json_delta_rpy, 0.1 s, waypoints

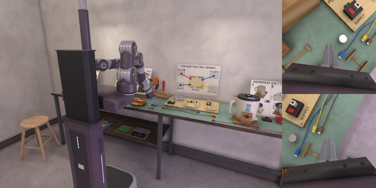R 487 -235 77, 34 -45 -82, -81 -59 -1, 0. L 646 -113 75, 34 -45 -83, -80 -60 0, 0. Base. Camera -793 -715 575, 86 43 -29, 44 -90 -1

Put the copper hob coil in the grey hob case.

{"right": {"position": {"x": -0.1, "y": -0.2, "z": 0.0}}, "left": {"position": {"x": -0.1, "y": -0.2, "z": 0.1}, "rotation": {"roll": -0.1, "pitch": -0.2, "yaw": 0.3}}, "base": {"forward": 0.0, "left": 53.9, "turn_left": 0.0}}
